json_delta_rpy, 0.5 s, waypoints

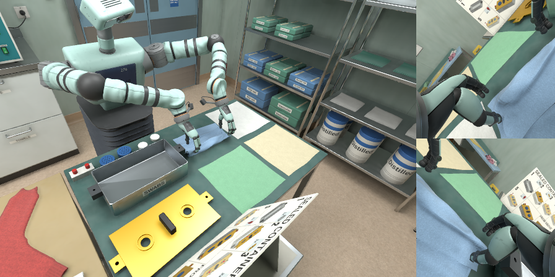R 580 102 886, 1 0 -100, 100 0 1, 47, tips 12 10 105, 18 70 105, 3 69 105. L 582 293 887, 1 0 -100, -100 1 -1, 47, tips 13 -9 105, 18 -70 105, 3 -69 106. Base. Camera 1123 -320 1517, -56 52 -65, 64 76 6

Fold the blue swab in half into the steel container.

{"right": {"position": {"x": 4.4, "y": 0.0, "z": -0.2}, "rotation": {"roll": 0.0, "pitch": 0.0, "yaw": -0.1}, "grip": 0.62, "thumb": {"thumb_x": 0.0, "thumb_y": -2.0, "thumb_z": -0.1}, "index": {"index_x": 0.0, "index_y": 0.9, "index_z": -0.1}, "middle": {"middle_x": 0.0, "middle_y": 0.5, "middle_z": 0.2}}, "left": {"position": {"x": 4.9, "y": 0.4, "z": 0.1}, "grip": 0.63, "thumb": {"thumb_x": 0.1, "thumb_y": 1.6, "thumb_z": -0.3}, "index": {"index_x": -0.1, "index_y": -0.8, "index_z": -0.2}, "middle": {"middle_x": 0.0, "middle_y": -1.9, "middle_z": 0.2}}, "base": {"forward": -0.1, "left": 0.1, "turn_left": 0.0}}
